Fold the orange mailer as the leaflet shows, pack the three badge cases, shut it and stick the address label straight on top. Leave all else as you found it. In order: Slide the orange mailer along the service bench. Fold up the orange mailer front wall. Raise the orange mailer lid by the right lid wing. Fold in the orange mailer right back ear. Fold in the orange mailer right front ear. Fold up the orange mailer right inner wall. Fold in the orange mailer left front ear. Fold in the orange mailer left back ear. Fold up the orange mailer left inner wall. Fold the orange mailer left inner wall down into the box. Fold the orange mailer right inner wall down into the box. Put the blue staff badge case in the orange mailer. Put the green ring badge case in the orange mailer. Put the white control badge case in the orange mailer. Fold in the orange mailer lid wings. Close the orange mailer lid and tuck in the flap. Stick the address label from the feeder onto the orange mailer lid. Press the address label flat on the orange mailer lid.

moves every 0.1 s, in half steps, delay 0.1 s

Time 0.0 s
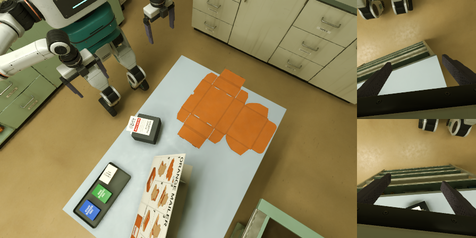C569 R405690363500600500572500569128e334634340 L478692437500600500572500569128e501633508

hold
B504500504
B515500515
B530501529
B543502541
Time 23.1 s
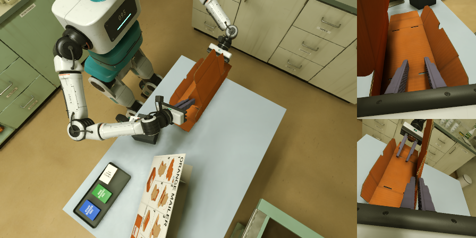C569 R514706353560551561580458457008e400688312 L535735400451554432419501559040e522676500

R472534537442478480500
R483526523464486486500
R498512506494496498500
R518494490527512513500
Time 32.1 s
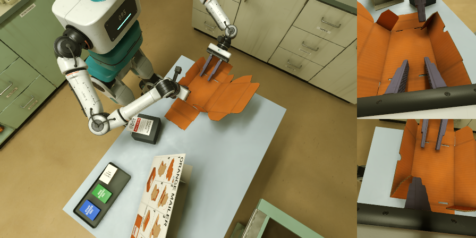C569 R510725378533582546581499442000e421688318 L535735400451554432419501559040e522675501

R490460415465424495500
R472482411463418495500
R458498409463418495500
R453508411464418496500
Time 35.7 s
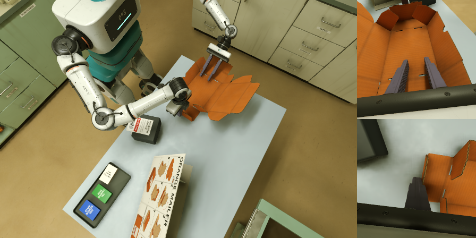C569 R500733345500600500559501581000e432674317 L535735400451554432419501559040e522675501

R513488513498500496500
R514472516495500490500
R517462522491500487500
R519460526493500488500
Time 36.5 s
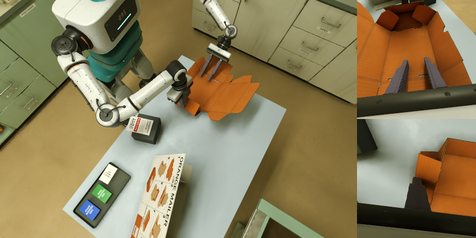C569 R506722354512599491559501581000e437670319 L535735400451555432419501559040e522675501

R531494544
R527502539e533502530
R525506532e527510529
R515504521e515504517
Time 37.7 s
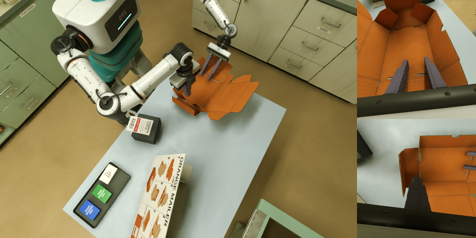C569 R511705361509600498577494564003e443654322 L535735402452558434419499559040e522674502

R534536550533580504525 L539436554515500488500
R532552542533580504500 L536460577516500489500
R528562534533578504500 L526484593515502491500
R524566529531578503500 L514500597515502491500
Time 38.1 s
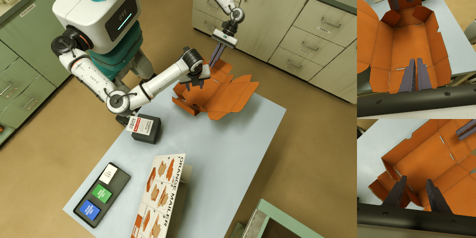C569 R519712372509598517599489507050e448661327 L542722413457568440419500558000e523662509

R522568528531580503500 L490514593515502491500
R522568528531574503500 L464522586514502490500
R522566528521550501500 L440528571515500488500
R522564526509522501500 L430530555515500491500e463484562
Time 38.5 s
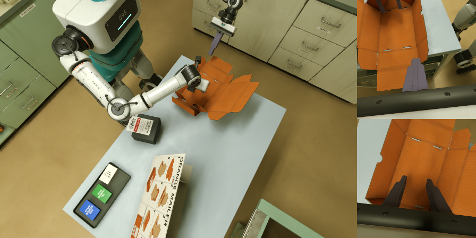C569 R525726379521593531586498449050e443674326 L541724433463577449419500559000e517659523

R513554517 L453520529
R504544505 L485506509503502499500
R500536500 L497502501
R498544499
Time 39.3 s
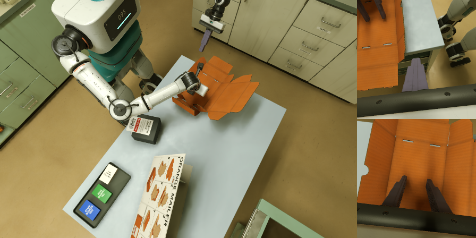C569 R528737383525591534581500441050e443680329 L531727441466582454420500559000e512657532

L487528487
L471550472
L461548456499500502500
L471530448
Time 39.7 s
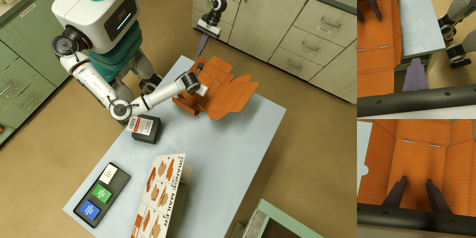C569 R528737383525591534581500441050e443680329 L526734437466582454420500560000e513658531

L523514460
L575498475
L582478464
L558464447e529486443
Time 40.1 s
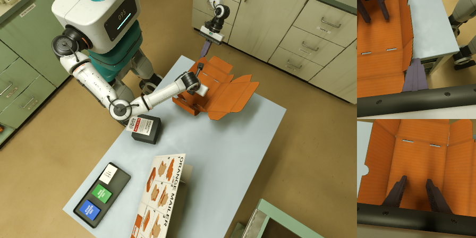C569 R528737383525591534581500441050e443680329 L533735429466582454420500559000e517661523

L530464434
L508472432
L491484435
L480494442
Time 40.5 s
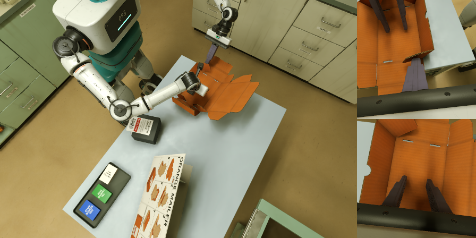C569 R528737383525591534581500441050e443681328 L536728415466582454420500560000e523659511

R498548499 L469504452
L463512462
L461518475
L464522486
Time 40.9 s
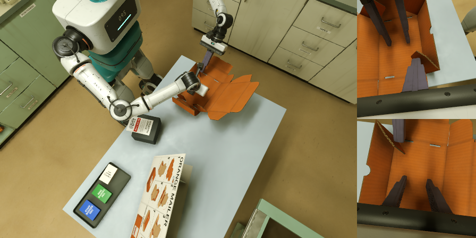C569 R528737383525591534581500441050e443681329 L529728406466582454420500559000e524658505

L473520494
L488510497
L524476489
L560442484
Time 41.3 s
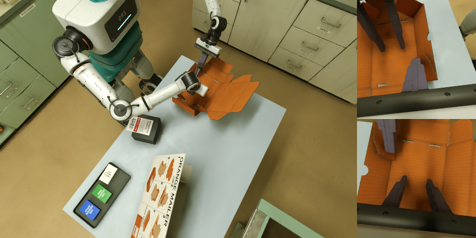C569 R528737383525591534581500441050e443681329 L524730405466582454420500559000e524659505

L588438492496496495500
L602458511492490490500e500482504
L610484528486484484500e493492529
L612506536485480479500
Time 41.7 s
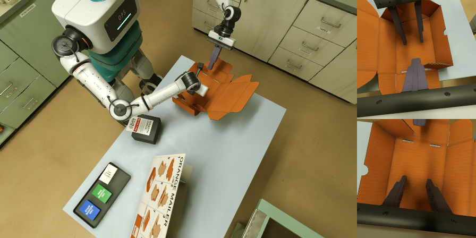C569 R528737383525591534581500441050e443680329 L543718405473581449417507555000e525655503

L613522534483480478500
L613530527483480478500
L610540506486482481500
L606544482490486486500
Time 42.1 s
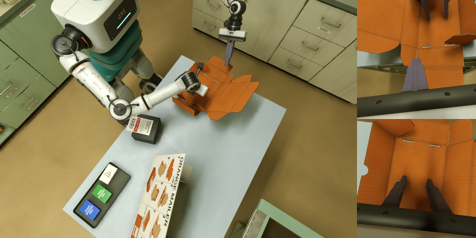C569 R528737383525591534581500441050e443680329 L566722411495577436413527540000e523658511

L593546462495494492500
L579546451
L545544436
L499544419
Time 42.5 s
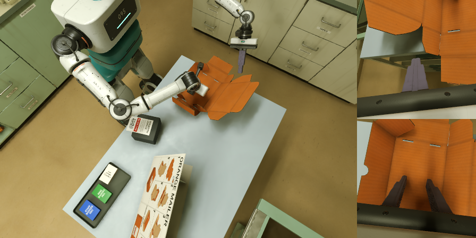C569 R528737383525591534581500441050e443680329 L584731403501575433413533536000e525666495

L469532440501498498500
L460518500
L447496542e499476599
L423474546
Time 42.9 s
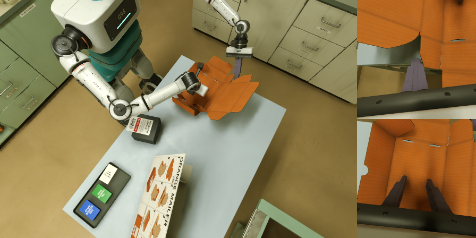C569 R528737383525591534581500441050e443680329 L578735397502575434413534535000e525669491

L408470529
L415476500
L433480474
L445490456
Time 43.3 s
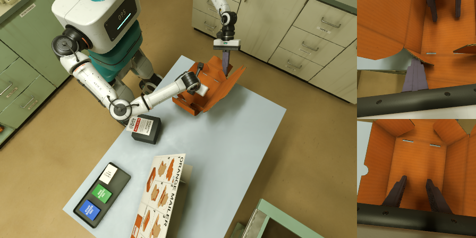C569 R528737383525591534581500441050e443680329 L560728401503575434413534535000e523661509

L457500444
L472512444
L486520448
L497526456
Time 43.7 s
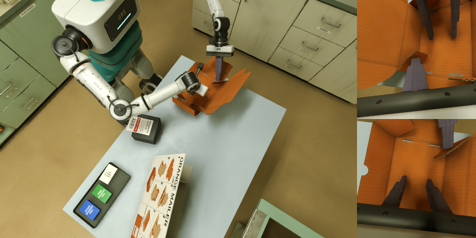C569 R528737383525591534581500441050e443680329 L551728389502575434413534535000e525659501

L507526467
L511522476
L502504494e503490492
L482470517e498468529
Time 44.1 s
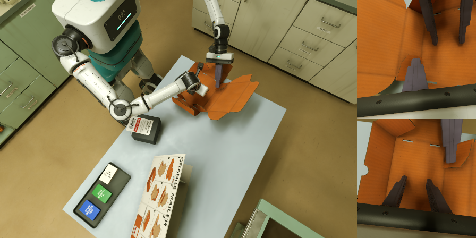C569 R528737383525591534581500441050e443680329 L551731384502575434413533536000e526661496

L473444539504512498500e494464546
L476440553512536489500e493468541
L490450565520558480500
L505464574525570476500
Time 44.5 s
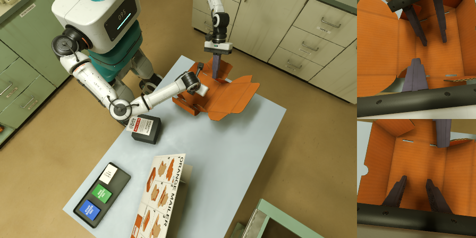C569 R528737383525591534581500441050e443680329 L546719393496579438423537552000e525654504

L513478565522562481500
L512492534511534490500
L507502507504512498500
hold
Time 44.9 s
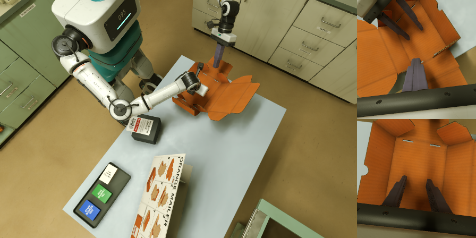C569 R528737383525591534581500441050e443680329 L547715404487586451450537578000e525651505

hold
hold
L523506531512532489500
L542508565522564476500
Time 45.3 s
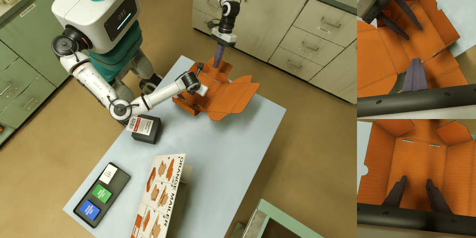C569 R528737383525591534581500441050e443680329 L547715405486587453453536581000e525651504

L550510577526574474500
L550514577527576472500
L553518577527578472500e504480472
L552526571527576472500
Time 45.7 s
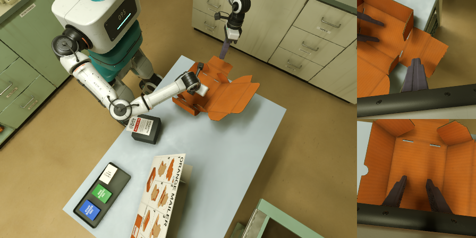C569 R528737383525591534581500441050e443680329 L557716421486597478512523597000e526649499

L546544562526570474500
L539564551523560479500
L526580533513536487500
L517584518
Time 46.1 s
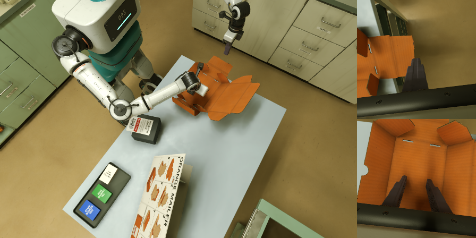C569 R528737383525591534581500441050e443680329 L566726434499600499558501582000e526648496

L510564506
L506540499
L500526496500500500500
L499522494
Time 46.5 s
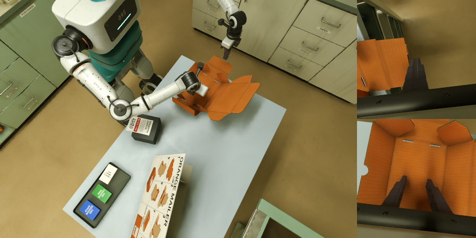C569 R528737383525591534581500441050e443680329 L567738435500600500559500580000e526654496

L494516487
L493508481
L497498486
L500492493
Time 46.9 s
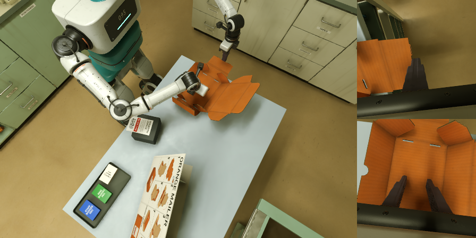C569 R528737383525591534581500441050e443680329 L565739434500600500559500581000e526655495

L498484492
L498480489
L494476487
L494474484
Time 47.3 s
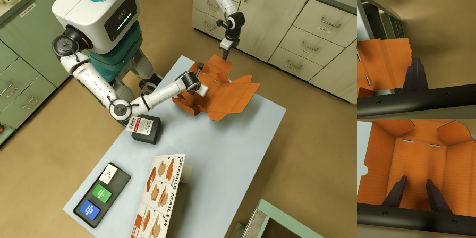C569 R528737383525591534581500441050e443680329 L565735433501600501559499581000e526653495

L488474478
L485476471
L481478467
L479484465
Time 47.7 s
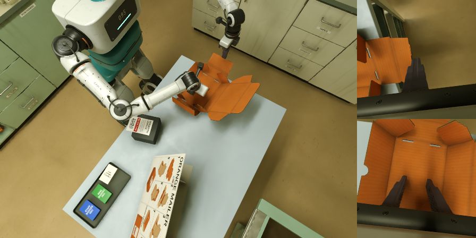C569 R528737383525591534581500441050e443680329 L563729430501600501559499580000e526650494

L479498463
L480516464
L485536471e501506484
L488546478
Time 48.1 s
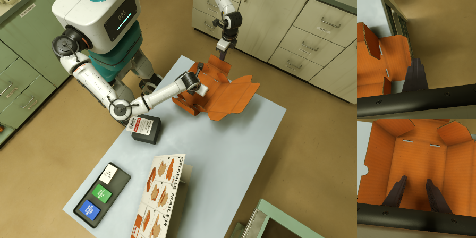C569 R528737383525591534581500441050e443680329 L558728423500600500559500580000e526649490

L492534483
L494512487
L494490484495500497500
L490476482493500493500
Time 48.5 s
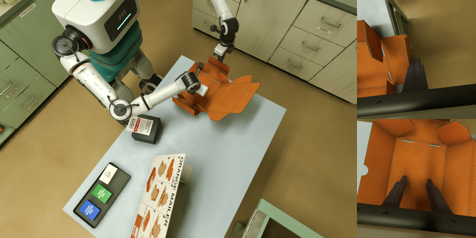C569 R528737383525591534581500441050e443680329 L556732421501600500559499581000e527651488

L485466479492500490500
L483464475492502490500
L475464468491502492500
L471470463491500492500
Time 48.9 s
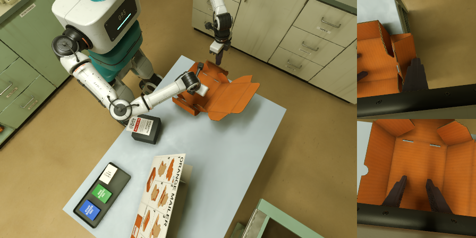C569 R528737383525591534581500441050e443680329 L553724417510599494560499580000e526647491

L470478457
L470488455
L470496457
L474504462
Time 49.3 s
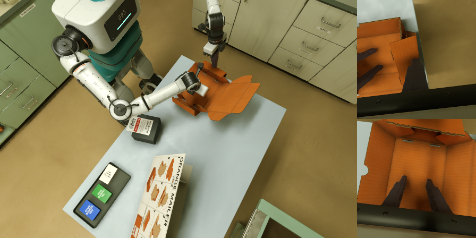C569 R528737383525591534581500441050e443680329 L546719408513599491559499581000e526644488

L480508468
L489508481
L520502525
L553498569
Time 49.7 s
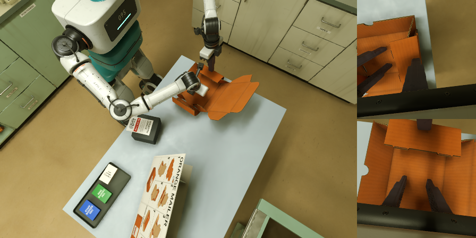C569 R528737383525591534581500441050e443680329 L542719403513599491560500580000e526644483

L567498588e496496578
L563500583500500500540
L560498574500500500540
L554498565502500501540
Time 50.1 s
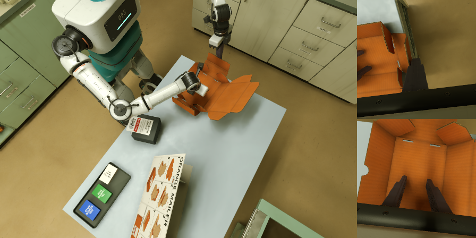C569 R528737383525591534581500441050e443680329 L555718421513599490559500580000e525643497

L535502541502500501540
L515504514500500500540
L506504499500500500525
hold
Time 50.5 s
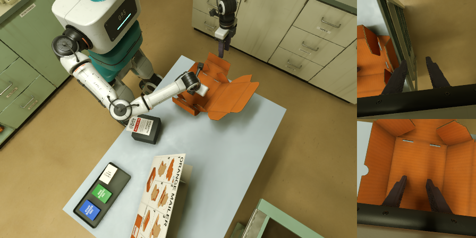C569 R528737383525591534581500441050e443680329 L560717428512599490560500580055e524644504

hold
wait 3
L506508499
hold
hold
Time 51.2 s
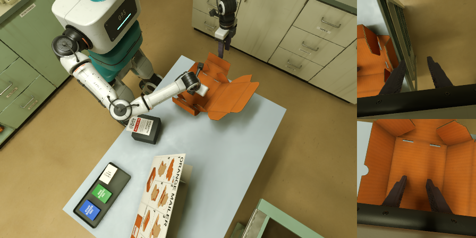C569 R528737383525591534581500441050e443680329 L560717428513599490560500580055e524644503

hold
R498518499496500502540
R496488495495500504540
R485446479491500506540
R473408461486500508540
